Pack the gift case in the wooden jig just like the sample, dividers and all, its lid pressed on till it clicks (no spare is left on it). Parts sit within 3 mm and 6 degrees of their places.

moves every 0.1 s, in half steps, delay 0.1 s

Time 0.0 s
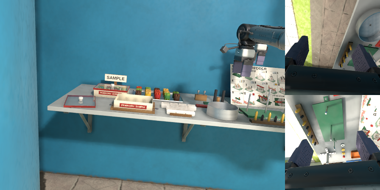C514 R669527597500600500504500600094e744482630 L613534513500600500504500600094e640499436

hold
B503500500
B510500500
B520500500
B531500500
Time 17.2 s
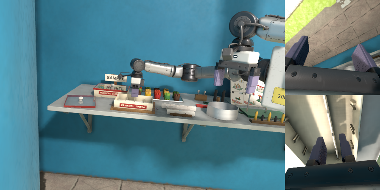C514 R494585585500600500505500600030e574548600 L571534423500600500435500576094e642498384

R500480500
hold
R500500500
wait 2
R499500498
R498496493502498501500
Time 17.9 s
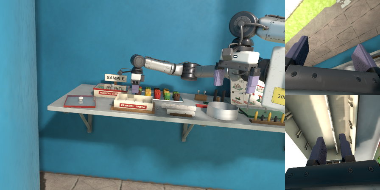C514 R494582585500600500505500600030e574547600 L571534423500600500435500576094e642498384

R496490486501496502500
R492484479503494503500
R489480472503492503500
R487474465505490506500
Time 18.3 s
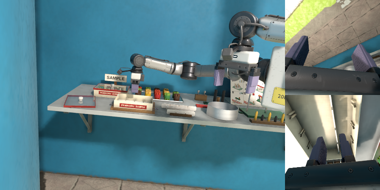C514 R493580581498600502501498600030e572544599 L571534423500600500435500576094e642498384

R487468459506490508500e488480492
R487464457506488508500e484480489
R490460455508486509500e486470492
R492456456510486509500e489460495
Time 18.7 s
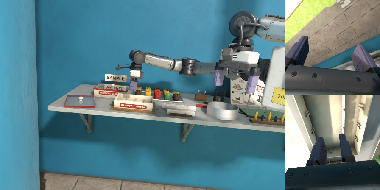C514 R491573573493600506494494600030e570539598 L571534423500600500435500576094e642498384

R496452457510488509500e491456495
R499450460509488511500e491456495
R504450466511488512500e496454501
R510454474512488510500e503450503 Le500500500
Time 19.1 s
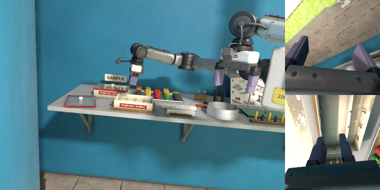C514 R490563564485598512485485598030e568529597 L571534423500600500435500576094e642498384

R515454484512490510500e507446506
R519454493512492510500e516442511
R526460503514494508500e523442515
R532468513513496506500e528450518
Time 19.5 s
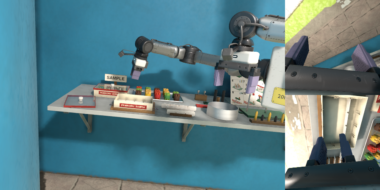C514 R493554561477595520480475595030e571518599 L571534423500600500435500576094e642498384

R537474523511500505500e535456523
R543480533509502505500e544458527
R550488542508504502500e551464531
R557498548506506500500e555470533
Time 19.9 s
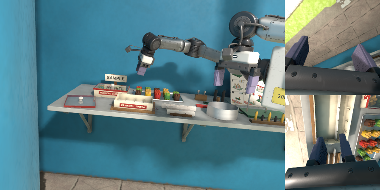C514 R501549567473592528481467593030e580509605 L571534423500600500435500576094e642498384

R560510551502508499500e559478534
R566518552501510498500e566488538
R570526553497512495500e567496536
R573536550496512493500e565504533
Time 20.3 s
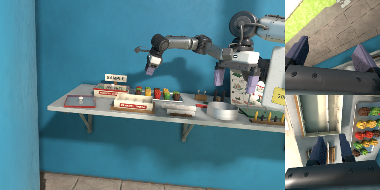C514 R514551577475592531487465593030e593506612 L571534423500600500435500576094e642498384

R577544545492512491500e571512535
R579548537490512491500e568520532
R579554529488514490500e564528529
R576558520486512490500e563532527
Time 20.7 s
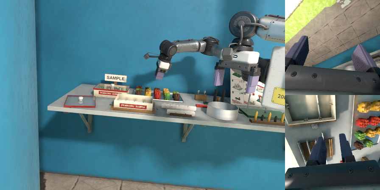C514 R530560586483595527493472596030e608510619 L571534423500600500435500576094e642498384

R572558510484510491500e562538524
R570556503484510491500e555536518
R566556496484510491500e548538514
R561552491484508491500e543540510
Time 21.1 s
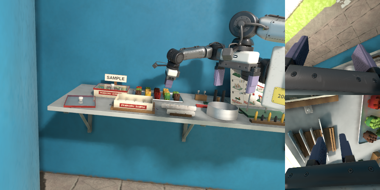C514 R545572588491598517499483598030e619517623 L571534423500600500435500576094e642498384

R552546486484506491500e537538509
R546542484484504491500e535536508
R540534483485504494500e528530504
R532528482489504495500e526528505
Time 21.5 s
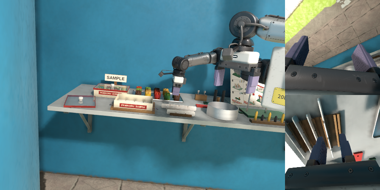C514 R556582585497600506503494600030e627524624 L571534423500600500435500576094e642498384

R525524486491502495500e516526503
R517516490e512518501
R510510493496500499500
hold
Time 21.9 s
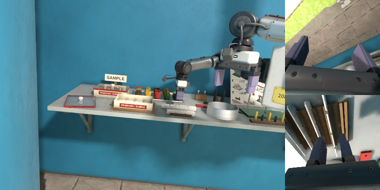C514 R561586582500600501504499600030e630528625 L571534423500600500435500576094e642498384

hold
hold
R500514500
R500530500501500498500
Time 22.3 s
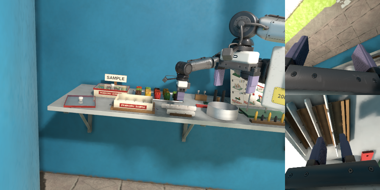C514 R561586582500600500504500600030e630529625 L571534423500600500435500576094e642498384

R502540501
R500542500
R500540500e494512500 Le500502500
R500532500
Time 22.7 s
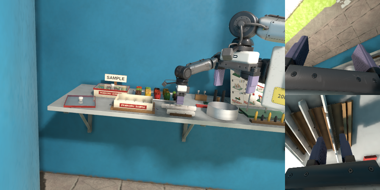C514 R561595582501600500504500600030e627530624 L571534423500600500435500576094e642498384

R500518500
hold
hold
hold
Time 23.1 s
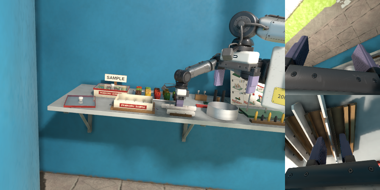C514 R561598582500600500504500600030e627530624 L571534423500600500435500576094e642499384

R500500500500500500470
hold
hold
hold
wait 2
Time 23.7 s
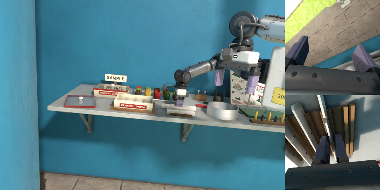C514 R561598582501600500504500600007e627530624 L571534423500600500435500576094e642499384

hold
hold
R500486500
R500462500
